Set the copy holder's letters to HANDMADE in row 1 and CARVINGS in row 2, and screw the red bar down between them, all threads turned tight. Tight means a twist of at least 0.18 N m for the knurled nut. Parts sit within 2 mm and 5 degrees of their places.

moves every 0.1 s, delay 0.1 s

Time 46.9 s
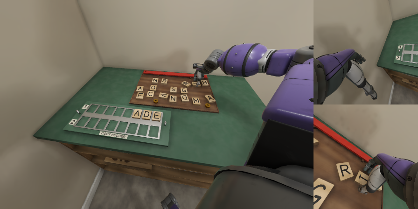C547 R568603400499600500512500599051t515513625i523579625m507579625r490540566e600530313 L385549274500600500565500424096t515512623i521394624m504394625r487393622e398558208 E460547

R500503500t500508499i500495499m500496499r500500499
Rt500498500i500501500m500501500r500500501
Rt500498500
hold
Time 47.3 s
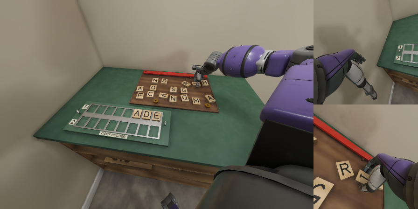C547 R568604400500600500513500599044t515518624i524577625m507577625r490540566e600530313 L385549274500600500565500424096t515512623i521394624m504394625r487393622e398558208 E460547

Rt500503500i500497500m500498500
Rt500505500i500495500m500496500
R499500500500498500500t500505500i500495500
Rt500504500i500495500m500496500
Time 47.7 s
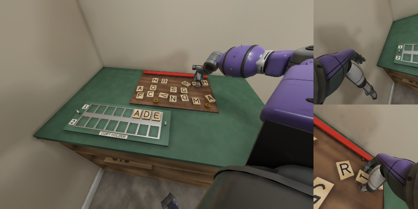C547 R568604400500600500512500599039t515520624i524574625m507574625r490540566e600530313 L385549274500600500565500424096t515512623i521394624m504394625r487393622e398558208 E460547

R500500500500498500500t500501500i500495500m500496500
Rt500499500i501500500m500499500
Rt500508499i500497500m500498500r500500499
Rt501517497i499494499m499496499r500500497
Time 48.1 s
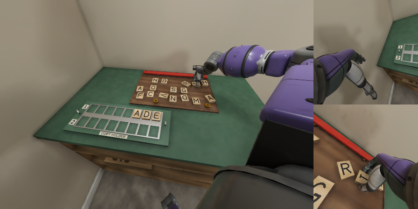C547 R568604400500600500510500599039t515519625i524572626m507573625r490540566e600530313 L385549274500600500565500424096t515512623i521394624m504394625r487393622e398558208 E460547

Rt502522495i498490498m499492498
R500499500t502519495m500491497r500500497
R500496500t502520495i499488497m500489497r500500497
R499491499500499500500r500500497
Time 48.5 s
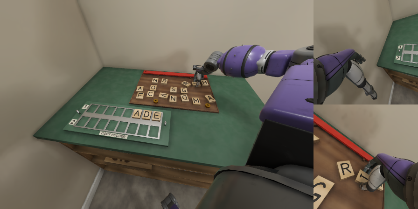C547 R568604400500600500510500599035t515522624i523572626m506573625r490540563e600530313 L385549274500600500565500424096t515512623i521394624m504394625r487393622e398558208 E460547

R493480494500497500500r500500497
R486472489500494500500
R475474481500490500500r500501497
R466481474500486500500
